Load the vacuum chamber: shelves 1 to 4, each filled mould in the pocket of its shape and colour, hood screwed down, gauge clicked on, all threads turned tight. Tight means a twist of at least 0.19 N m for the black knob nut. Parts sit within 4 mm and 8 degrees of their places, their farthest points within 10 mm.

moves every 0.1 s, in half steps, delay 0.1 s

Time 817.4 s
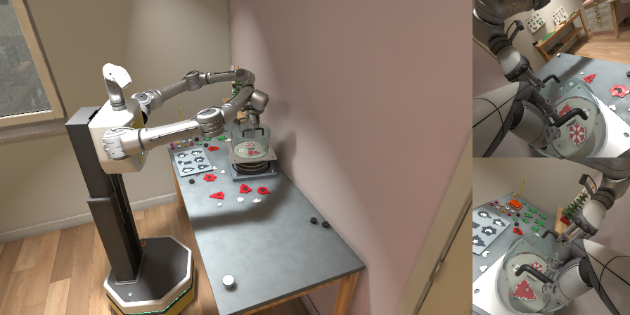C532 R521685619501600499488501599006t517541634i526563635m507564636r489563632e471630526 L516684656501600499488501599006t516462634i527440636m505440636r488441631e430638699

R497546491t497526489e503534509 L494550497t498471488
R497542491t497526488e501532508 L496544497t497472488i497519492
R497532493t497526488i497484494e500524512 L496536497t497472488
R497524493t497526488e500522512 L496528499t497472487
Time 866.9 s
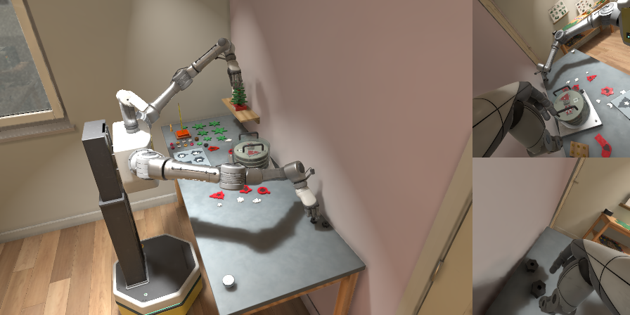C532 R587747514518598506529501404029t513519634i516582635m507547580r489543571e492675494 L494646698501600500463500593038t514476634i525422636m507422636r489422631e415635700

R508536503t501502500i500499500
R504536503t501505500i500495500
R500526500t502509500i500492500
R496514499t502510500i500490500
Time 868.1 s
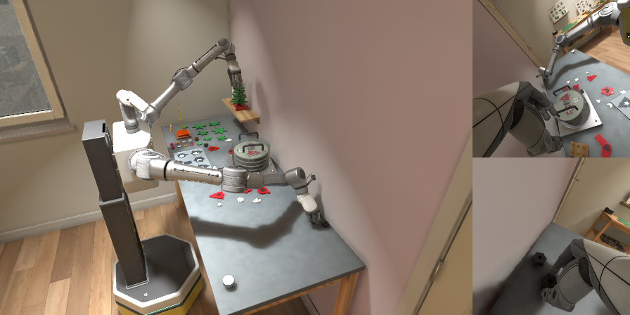C532 R588755514519598505528500404010t516532634i516571635m507547575r489543566e493680498 L495646698501600500463500593038t514476634i525422636m507422636r489422631e415635700

Rt505541480m500500497r500501497
Rt504539482i507462481m500500497r500501497
Rt504537483i507462482m500500497r500501497e503518509
Rt504537483i506463482m500500497e498534502
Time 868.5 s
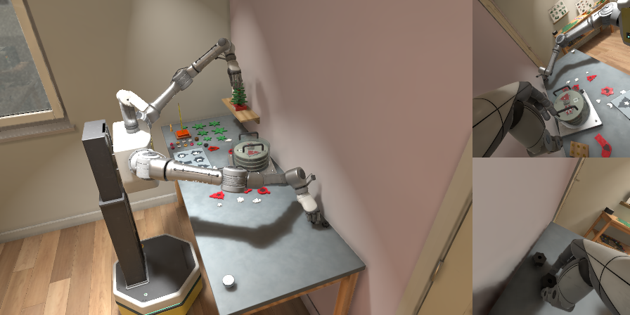C532 R588755514519598505528499404010t516532634i517570635m507547571r489545562e493681498 L495646698501600500463500593038t514476634i525422636m507422636r489422631e415635700

Rt504536484i506464483m500501497r500501498e498544502
Rt504536484e494548501
Rt504536484m500501499r500502499e495546505
Rt504536484i506465484
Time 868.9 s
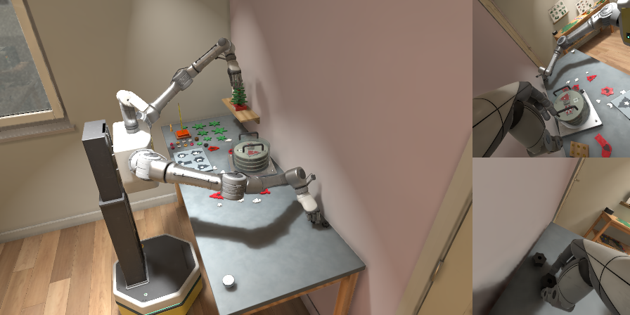C532 R588755514519598505528500404011t516532634i517570635m507548568r489546560e492687496 L495646698501600500463500593038t514476634i525422636m507422636r489422631e415635699

Rt504536484
Rt503536484i506465484
Rt504535485
Rt503534485i506466485
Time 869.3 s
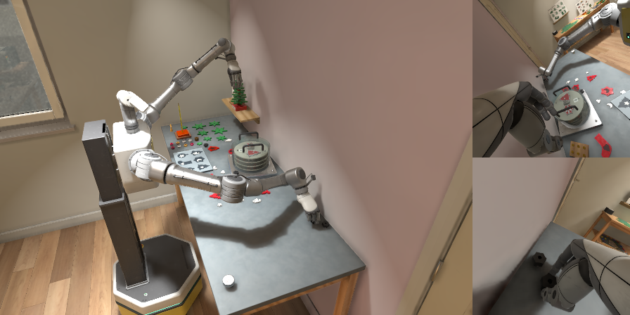C532 R588755514519598505528500404011t516532634i517570635m507548568r489547560e492690496 L495646698501600500463500593038t514476634i525422636m507422636r489422631e415635699

R498496500t503534485
R498484502t503535485i505465484
R495468505502496502500t504536484i505464483
R486450528502478502500t504537483i505463482
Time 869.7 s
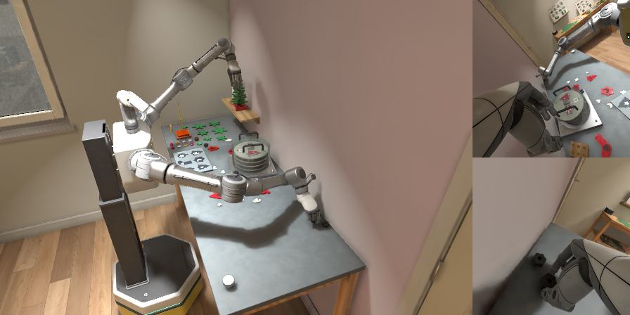C532 R588753515519598505529500404011t516532634i518570635m507548568r489547560e492690496 L495646698501600500463500593038t514476634i525422636m507422636r489422631e415635699

R475442555500456500500t504537484i506463483
R467450582500436500500t504536484i507464483
R461466597500424500500t504536484
R459480607502418500500t504535485i506465484
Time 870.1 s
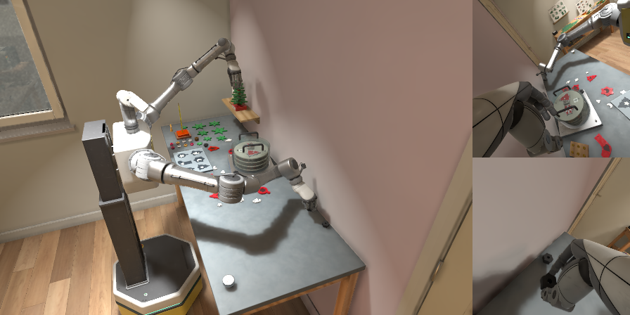C532 R584744527515598511558500419011t516532634i517570635m507548568r489547560e490684488 L494646698501600500463500593038t514476634i525422636m507422636r489422631e415635699

R459486609502418500500t503535485e491488478
R459488609502416500500t503535485e499490492
R457488611502416500500t503534485i506466485e502492500
R457488611502416500500t503534486e505494509
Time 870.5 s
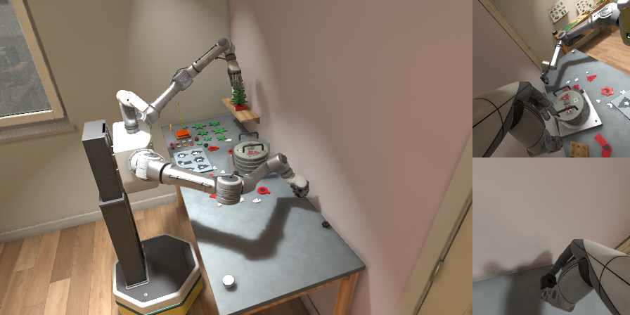C532 R574741552506598518596500471011t516532634i517571635m507548568r489547560e488680482 L495646698501600500463500593038t514476634i525422636m507422636r489422631e415635699

R459488611502416500500t503534486e509492520
R459488611502416500500t503535485i505464484
R460486613502416500500t503536484i505464483
R460486613502418500500t503536484
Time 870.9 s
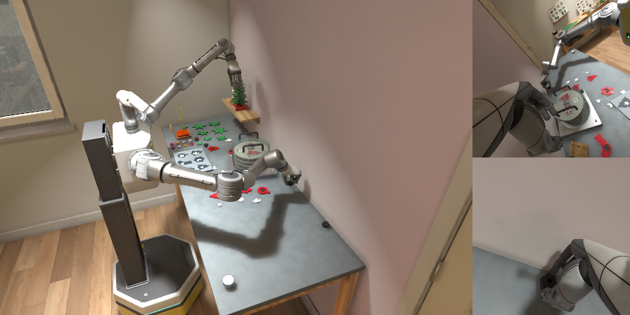C532 R566739575495598517596500528011t516532634i517571635m507548568r489547560e490678487 L495646698501600500463500593038t514476634i525422636m507422636r489422631e415635699

R458484613502416500500t504535485
R458486613502418500500t503535485i506465484
R460484613502418500500t503535485
R462486605502424500500t503534485
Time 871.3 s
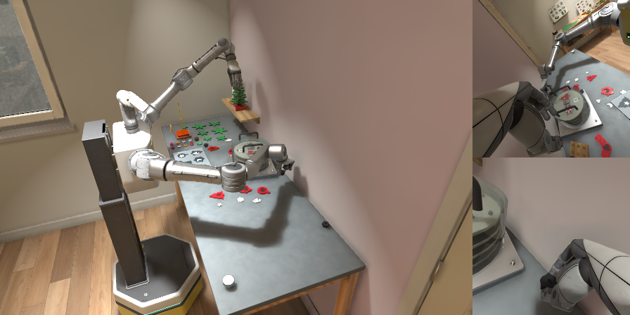C532 R559737595486598513570500571011t516532634i517571635m507548568r489547560e493677497 L495646698501600500463500593038t514476634i525422636m507422636r489422631e415635699

R465488594502430500500t503534486i506466485
R471490570502448500500t503534486
R479492545502466500500t503534486
R489496519500484500500t503534486
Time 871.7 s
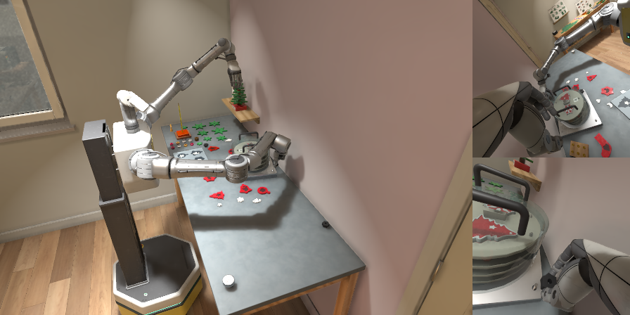C532 R552735612481598507534500594011t516532634i516571635m507548568r489547560e496680517 L495646698501600500463500593038t514476634i525422636m507422636r489422631e415635699

R495498503500494500500t502533486
Rt502533486
Rt502533486i506467485
Rt502534486i506466485
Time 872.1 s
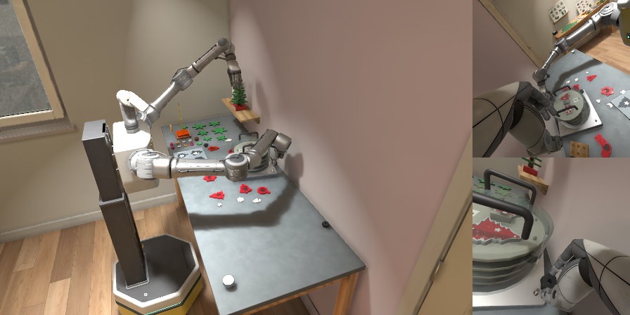C532 R552735614481598506529500596011t516532634i516571635m507548568r489547560e496681522 L494646698501600500463500593038t514476634i525422636m507422636r489422631e415635699

Rt502534486
Rt503536484i505464483
R499498494t503536484i505463483
Rt503537483i505463482
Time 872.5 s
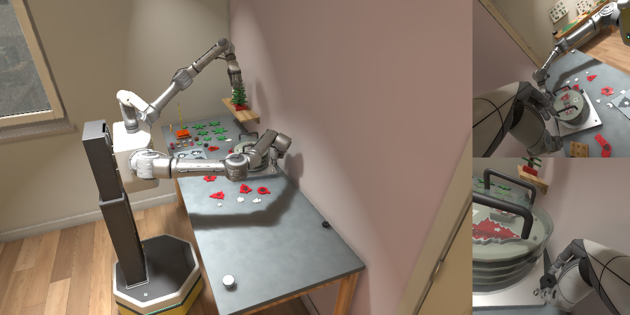C532 R552735614481598506529500596011t516532634i518571635m507548568r489547560e496681522 L494646698501600500463500593038t514476634i525422636m507422636r489422631e415635699

Rt503536484
Rt503536484i507464483
Rt503535485
R496498499t503535485i506465484
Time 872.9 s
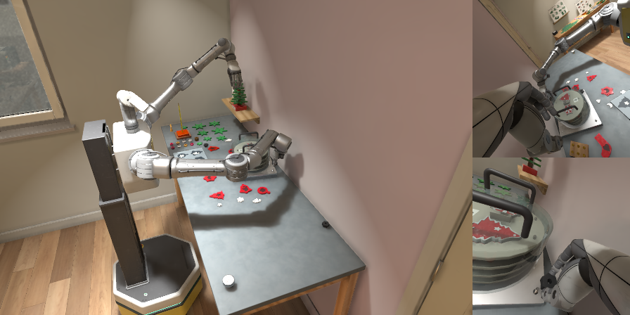C532 R552735613481598506529500596011t516532634i516571635m507548568r489547560e496681521 L494646698501600500463500593038t514476634i525422636m507422636r489422631e415635699

R494502499t503535485
R492506499t503535485
R492508499t503535485
R492506499t503535484i506464483
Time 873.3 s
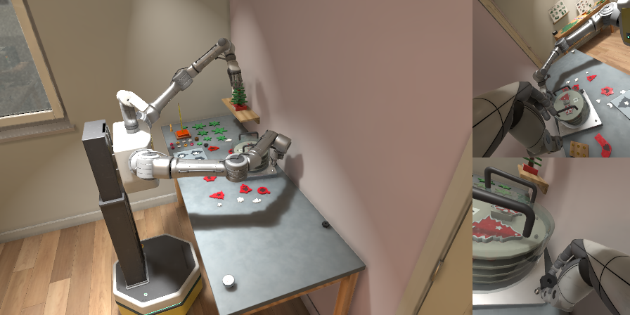C532 R551736613481598506529500596011t516532634i518571635m507548568r489547560e496681521 L494646698501600500463500593038t514476634i525422636m507422636r489422631e415635699

R492506501t503536484e500502510
R492506501t503536484i506464483e500502510
R492506501t503535485e500504510
R492508499t503535485i507465484
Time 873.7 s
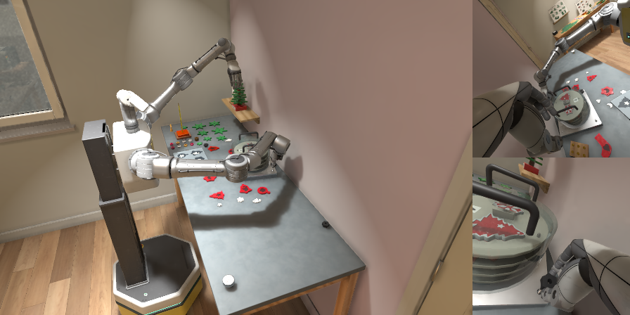C532 R550738614481598506529500596011t516532634i517571635m507548568r489547560e496681520 L494646698501600500463500593038t514476634i525422636m507422636r489422631e414635700

R494508499t502535485
R494508499t502535485
R496508499t502534485
R496508497t502534485
